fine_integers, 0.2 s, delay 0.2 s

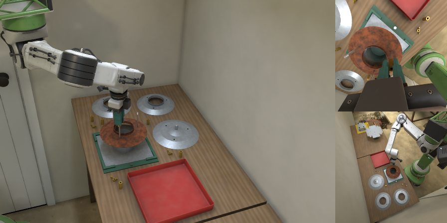R 577 -194 200, 0 0 -100, -85 -53 0, 13. Base. Camera 5 -1142 1044, 54 61 -58, 78 -63 6
57671,-19391,19984,27480,-15217,-9,1299,0,0,0

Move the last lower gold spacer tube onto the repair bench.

60518,-22119,23819,26483,-16883,12,899,7,2,1
